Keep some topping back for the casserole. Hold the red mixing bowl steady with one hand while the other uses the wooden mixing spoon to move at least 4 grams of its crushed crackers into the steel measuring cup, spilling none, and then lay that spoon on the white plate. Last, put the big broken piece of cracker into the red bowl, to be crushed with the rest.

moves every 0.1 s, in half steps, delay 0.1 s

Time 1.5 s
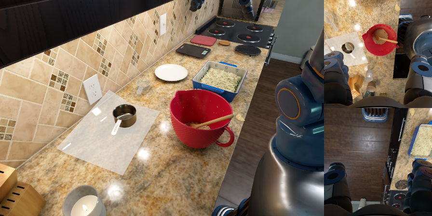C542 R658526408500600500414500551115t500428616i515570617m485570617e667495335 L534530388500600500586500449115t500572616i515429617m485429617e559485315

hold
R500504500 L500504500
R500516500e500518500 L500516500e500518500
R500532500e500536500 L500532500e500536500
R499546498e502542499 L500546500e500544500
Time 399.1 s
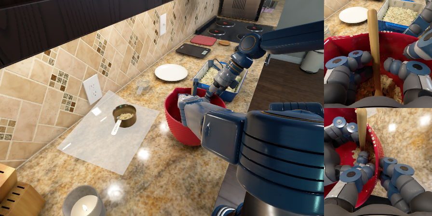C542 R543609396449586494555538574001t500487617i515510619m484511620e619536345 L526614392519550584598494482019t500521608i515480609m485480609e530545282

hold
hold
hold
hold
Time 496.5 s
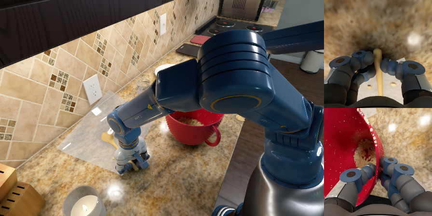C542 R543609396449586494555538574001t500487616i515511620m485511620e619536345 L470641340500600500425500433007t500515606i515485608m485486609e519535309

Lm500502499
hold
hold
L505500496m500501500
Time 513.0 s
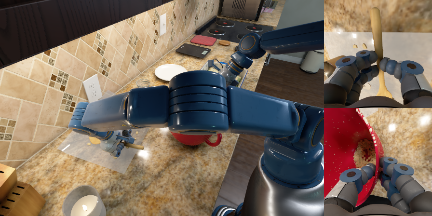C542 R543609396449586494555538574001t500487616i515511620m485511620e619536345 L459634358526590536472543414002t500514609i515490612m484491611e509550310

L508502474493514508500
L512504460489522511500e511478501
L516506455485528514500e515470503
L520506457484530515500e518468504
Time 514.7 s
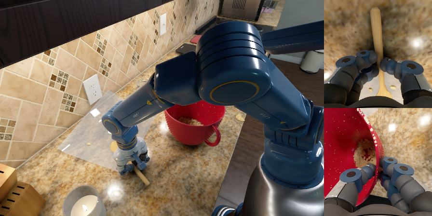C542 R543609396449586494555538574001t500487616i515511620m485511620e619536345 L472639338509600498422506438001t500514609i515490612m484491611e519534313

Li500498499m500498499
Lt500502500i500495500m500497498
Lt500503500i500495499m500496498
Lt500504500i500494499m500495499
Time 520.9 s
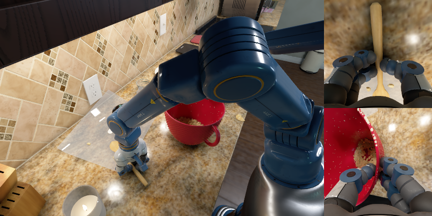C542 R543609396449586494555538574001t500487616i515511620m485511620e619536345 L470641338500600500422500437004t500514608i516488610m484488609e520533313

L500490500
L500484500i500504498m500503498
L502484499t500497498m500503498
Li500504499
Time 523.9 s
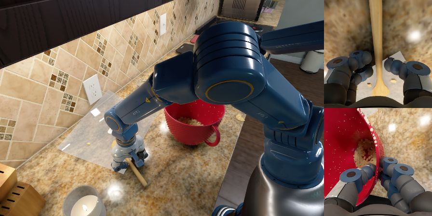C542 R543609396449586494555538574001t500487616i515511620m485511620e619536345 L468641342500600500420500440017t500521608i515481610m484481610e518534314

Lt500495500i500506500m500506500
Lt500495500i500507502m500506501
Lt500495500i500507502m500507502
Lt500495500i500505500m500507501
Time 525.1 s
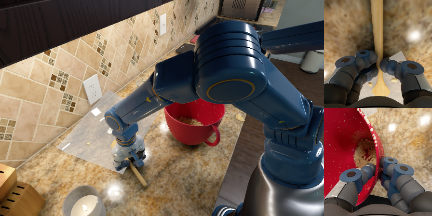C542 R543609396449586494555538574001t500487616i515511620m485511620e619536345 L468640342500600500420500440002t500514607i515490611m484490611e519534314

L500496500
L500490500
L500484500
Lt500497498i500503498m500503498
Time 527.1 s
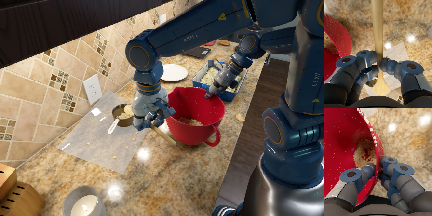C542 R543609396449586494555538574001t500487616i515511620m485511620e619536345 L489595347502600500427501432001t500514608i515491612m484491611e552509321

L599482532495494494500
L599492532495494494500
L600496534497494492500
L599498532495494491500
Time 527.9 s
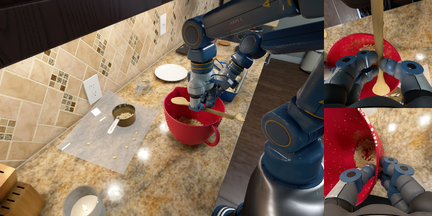C542 R543609396449586494555538574001t500487616i515511620m485511620e619536345 L528592362518597486434501425001t500514608i515491612m484491611e566506316

L511514524478496472500
L507516522478496472500
L504524522478498472500
L503534520478498474500
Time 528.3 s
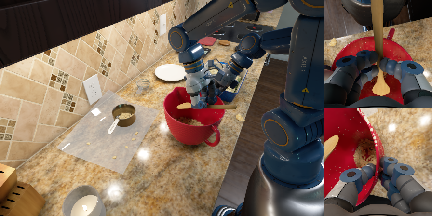C542 R543609396449586494555538574001t500487616i515511620m485511620e619536345 L531596367539587471437502423001t500514608i515491612m484491611e556507334

L504544518481498479500i500504497m500505497
L501552514488498484500
L499556508491500489500
L498554507494500492500
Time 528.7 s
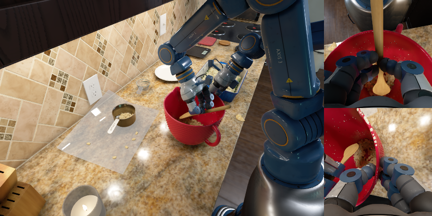C542 R543609396449586494555538574001t500487616i516511620m485511620e619536345 L531606371552576461438502422001t500514608i515491612m484491611e549512355

L498546507495500494500
L499538506496500495500
Ri499496498m500498499 L501522502498500497500
hold
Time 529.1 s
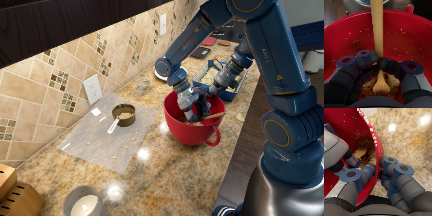C542 R543609396449586494555538574001t500487616i515511620m485511620e619536345 L531616372555572458438502422001t500514608i515491612m484491611e545519368

L500498500
hold
hold
hold
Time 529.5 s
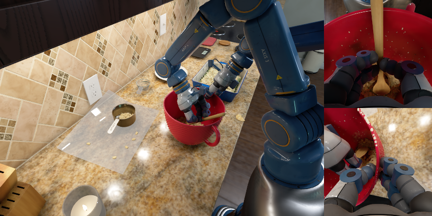C542 R543609396449586494555538574001t500487616i515511620m485511620e619536345 L531616372555572458438502422001t500514608i515491612m484491611e545520369

hold
hold
hold
hold
hold
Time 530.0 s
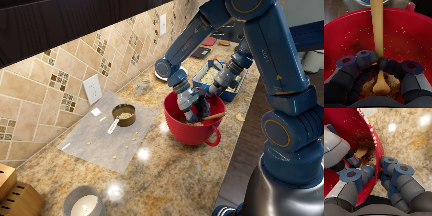C542 R543609396449586494555538574001t500487616i515511620m485511620e619536345 L531616372555572458438502422001t500514608i515491612m484491611e545520369

hold
L506486495496500495500t500497498
L513474490493500491500
L514474489490500487500
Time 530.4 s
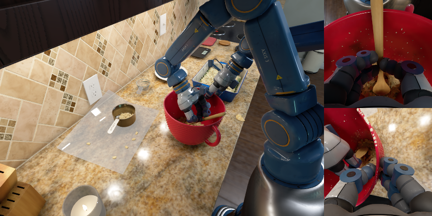C542 R543609396449586494555538574001t500487616i515511620m485511620e619536345 L531615372556570457438502422001t500514608i515491612m484491611e545519368

L516478488486498483500
L517482486484498479500
L516486488483500478500
L511502491486500483500
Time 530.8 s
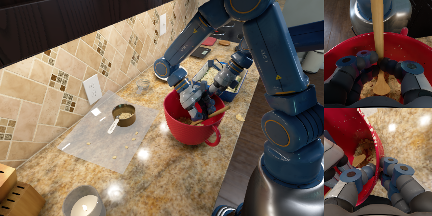C542 R543609396449586494555538574001t500487616i515511620m485511620e619536345 L535610369565558451439502421001t500515608i515491611m484491611e544521370

L506518495490500487500
L505522496
R500500500 L503520498
L495516504506500508500
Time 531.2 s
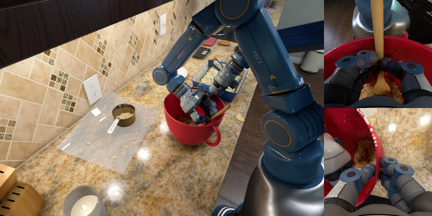C542 R543609396449586494555538574001t500487616i515511620m485511620e619536345 L536613368570548447439502421001t500515608i515491611m484491611e542526376

L487512510512500516500
L483510514515500519500
L483512514515500519500
L481512515515500516500
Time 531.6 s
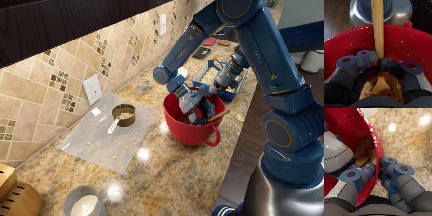C542 R543609396449586494555538574001t500487616i515511620m485511620e619536345 L534616369565558451439502421001t500515608i515491611m484491611e542524374

L479510516514500515500
L479512516512500516500
L479510516512500516500
L484500512511500514500
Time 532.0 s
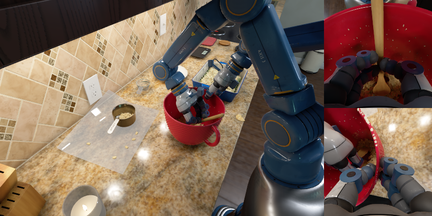C542 R543609396449586494555538574001t500487616i515511620m485511620e619536345 L530618373557570457438503421001t500515608i515491611m485491611e543522372

L489490509512500516500
L495482504514500517500i500503498m500505496
L498478501516500518500
L500476500516500518500i500504498m500502499
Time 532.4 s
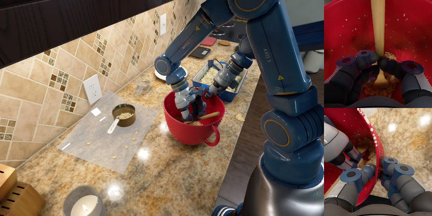C542 R543609396449586494555538574001t500487616i515511620m485511620e619536345 L527617375548580465438503422000t500515608i515491611m485493610e546517365

L498476501515500519500t500497498m500500501
L499476498515500519500t500497498m500500501
L502480499512500516500t500497498i500502499m500501500
L502490499t500497499
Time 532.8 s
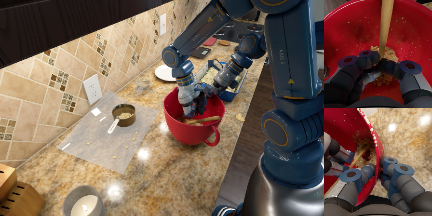C542 R543609396449586494555538574001t500487616i515511620m485511620e619536345 L527612375536590475438503422000t500511606i515495610m485495609e550510351

hold
L498500501500500500500i500502499m500501499
Lt500500501i500500501m500500501
hold
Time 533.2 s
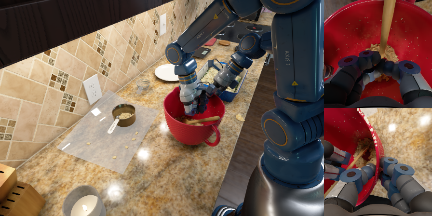C542 R543609396449586494555538574001t500487616i515511620m485511620e619536345 L527610375533592477437503422000t500509605i515495609m485495609e552509347

Lt500500501
Lt500499500i500501499m500501499
Lt500497499i500503498m500503498
Lt500497498
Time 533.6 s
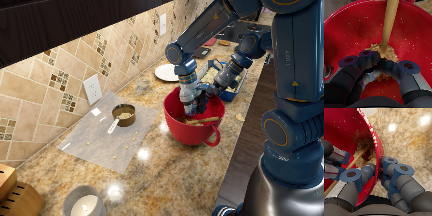C542 R543609396449586494555538574001t500487616i515511620m485511620e619536345 L527610375533592478437503422000t500509607i515495610m485495610e552509347

Ri501496498m499498499 Lt500499500i500501499m500501499
Lt500500501i500499500m500499500
hold
hold
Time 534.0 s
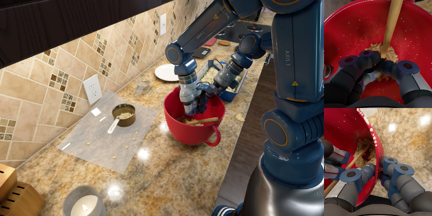C542 R543609396449586494555538574001t500487616i515511620m485511620e619536345 L527610375533592478437503422000t500509607i515495610m484495610e552509347

Li500501500
Lt500499499i500502499m501502499
Lt500497498i500503498m501503498
Lt500498498
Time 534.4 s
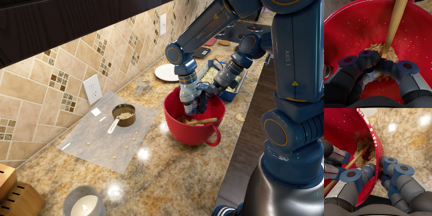C542 R543609396449586494555538574001t500487616i515511620m485511620e619536345 L527610375533592478437503422000t500508607i516495610m484494610e552509347

Lt500500501i499500500m501500500
Lm500500501
hold
hold
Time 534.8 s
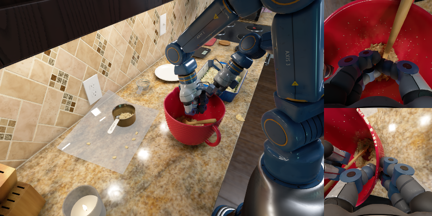C542 R543609396449586494555538574001t500487616i515511620m485511620e619536345 L527610375533592478437503422000t500508607i515495610m485495610e552509347

hold
Lm500500499
hold
hold
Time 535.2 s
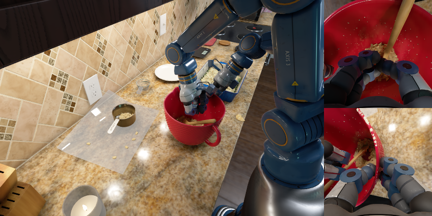C542 R543609396449586494555538574001t500487616i515511620m485511620e619536345 L527610375533592478437503422000t500508608i515494611m484495611e552509347

hold
hold
hold
hold
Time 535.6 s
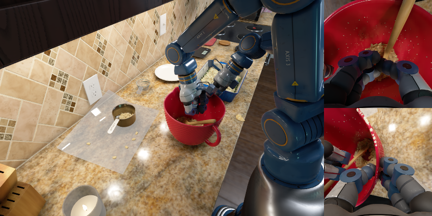C542 R543609396449586494555538574001t500487616i515511620m485511620e619536345 L527610375533592478437503422000t500508608i515494611m484494611e552509347

hold
hold
hold
hold
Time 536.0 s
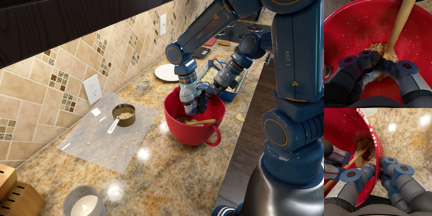C542 R543609396449586494555538574001t500487616i515511620m485511620e619536345 L527610375533592478437503422000t500508608i515494611m484494610e552509347

Ri500497498m501498499
hold
hold
hold
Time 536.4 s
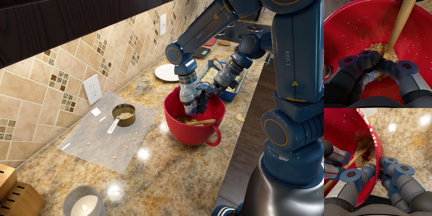C542 R543609396449586494555538574001t500487616i515511619m485511620e619536345 L527610375533592478437503422000t500508608i515494611m484494610e552509347

hold
hold
hold
hold
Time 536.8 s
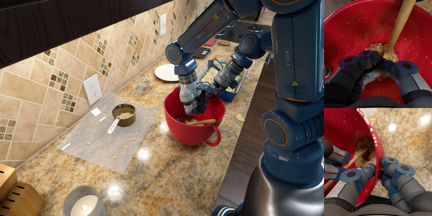C542 R543609396449586494555538574001t500487616i515511619m485512620e619536345 L527610375533592478437503422000t500508608i515494611m484494610e552509347

hold
hold
hold
hold
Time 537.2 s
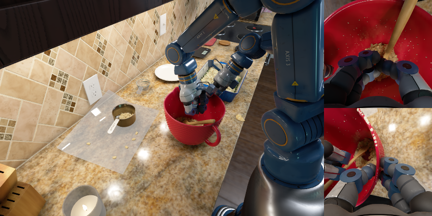C542 R543609396449586494555538574001t500487616i515511619m485512620e619536345 L527610375533592478437503422000t500508608i515494611m484494610e552509347

hold
hold
hold
hold
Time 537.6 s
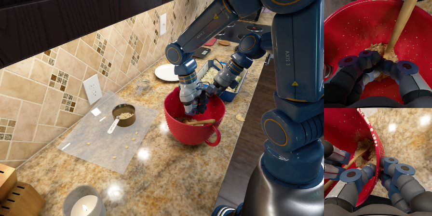C542 R543609396449586494555538574001t500487616i515512619m485512620e619536345 L527610375533592478437503422000t500508608i515494611m484494610e552509347

hold
hold
hold
hold
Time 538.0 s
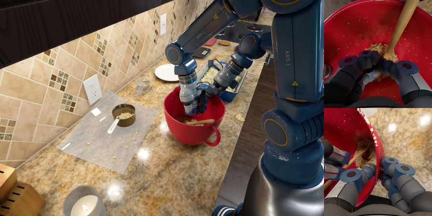C542 R543609396449586494555538574001t500487616i515512619m485512620e619536345 L527610375533592478437503422000t500508608i515494611m484494610e552509347

hold
hold
hold
hold
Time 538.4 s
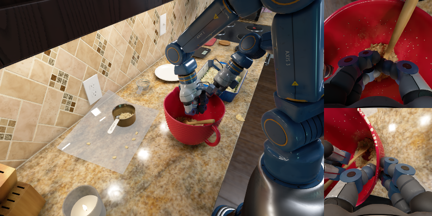C542 R543609396449586494555538574001t500487616i515512619m485512620e619536345 L527610375533592478437503422000t500508608i515494611m484494610e552509347

hold
hold
hold
Ri500496499m499497499
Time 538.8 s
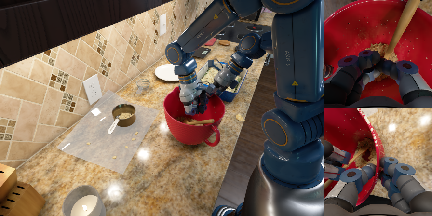C542 R543609396449586494555538574001t500487616i515512619m485512620e619536345 L527610375533592478437503422000t500508608i515494611m484494610e552509347

hold
hold
hold
hold
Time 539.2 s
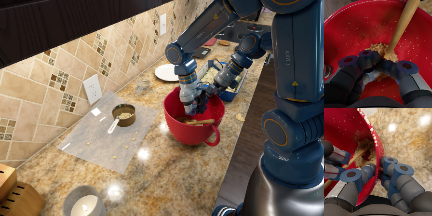C542 R543609396449586494555538574001t500487616i515511620m485511620e619536345 L527610375533592478437503422000t500508608i515494611m484494610e552509347

hold
hold
hold
hold
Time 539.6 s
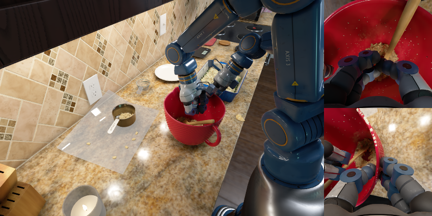C542 R543609396449586494555538574001t500487616i515511620m485511621e619536345 L527610375533592478437503422000t500508608i515494611m484494610e552509347

hold
hold
hold
hold
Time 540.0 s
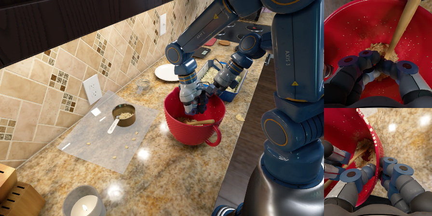C542 R543609396449586494555538574001t500487616i515511620m485511621e619536345 L527610375533592478437503422000t500508608i515494611m484494610e552509347

hold
hold
hold
hold
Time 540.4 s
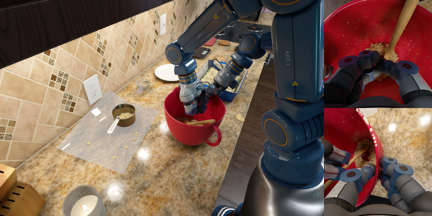C542 R543609396449586494555538574001t500487616i515511620m485511621e619536345 L527610375533592478437503422000t500508608i515494611m484494610e552509347

hold
hold
hold
hold
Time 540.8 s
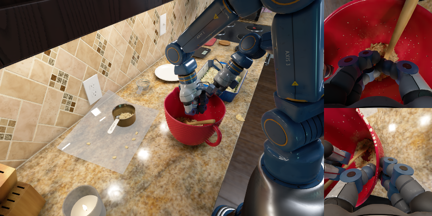C542 R543609396449586494555538574001t500487616i515511620m485511621e619536345 L527610375533592478437503422000t500508608i515494611m484494610e552509347

hold
hold
hold
hold
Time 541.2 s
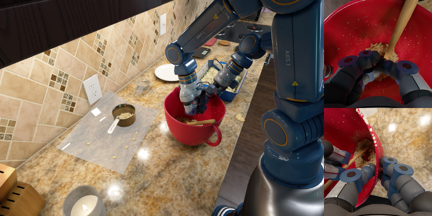C542 R543609396449586494555538574001t500487616i515511620m485511621e619536345 L527610375533592478437503422000t500508608i515494611m484494610e552509347

hold
hold
hold
hold
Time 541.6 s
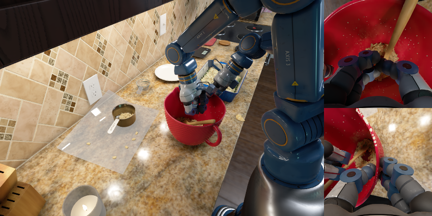C542 R543609396449586494555538574001t500487616i515511620m485511621e619536345 L527610375533592478437503422000t500508608i515494611m484494610e552509347

hold
hold
hold
hold
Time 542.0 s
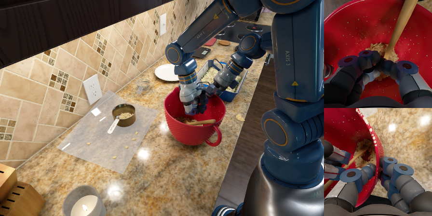C542 R543609396449586494555538574001t500487616i515511620m485511621e619536345 L527610375533592478437503422000t500508608i515494611m484494610e552509347

hold
Ri499497498m501497498
hold
hold
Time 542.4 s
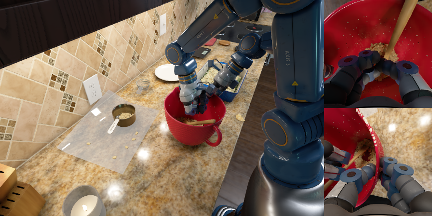C542 R543609396449586494555538574001t500487616i515511620m485511620e619536345 L527610375533592478437503422000t500508608i515494611m484494610e552509347

hold
hold
hold
hold
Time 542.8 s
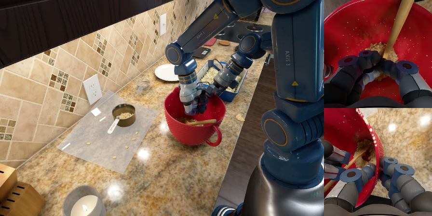C542 R543609396449586494555538574001t500487616i515511620m485512620e619536345 L527610375533592478437503422000t500508608i515494611m484494610e552509347

hold
hold
hold
hold
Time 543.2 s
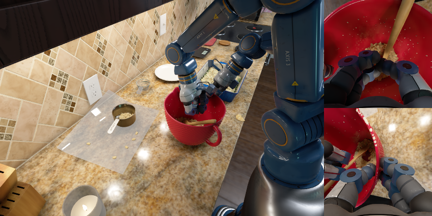C542 R543609396449586494555538574001t500487616i515511620m485512620e619536345 L527610375533592478437503422000t500508608i515494611m484494610e552509347

hold
hold
hold
hold
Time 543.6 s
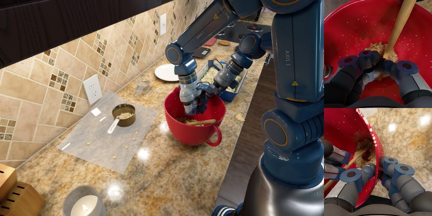C542 R543609396449586494555538574001t500487616i515511620m485512620e619536345 L527610375533592478437503422000t500508608i515494611m484494610e552509347

hold
hold
L500500497498504494500t500501500i500499500m501499500
L497502492495506486500t500507500i500491502m501492500
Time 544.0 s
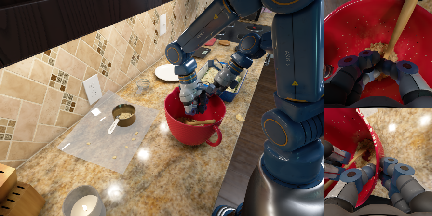C542 R543609396449586494555538574001t500487616i515511620m485512620e619536345 L527610375533592478437503422000t500508608i515494611m484494610e552509347

L493502491491510479500t500512500i500487499m501488500
Ri500496499m500497499 L490502487490512475500t500514501i500486499m500487501
L492504486489514470500t500510501i500489499m500488501
L493504485489514470500t500506500i500493499m500493499
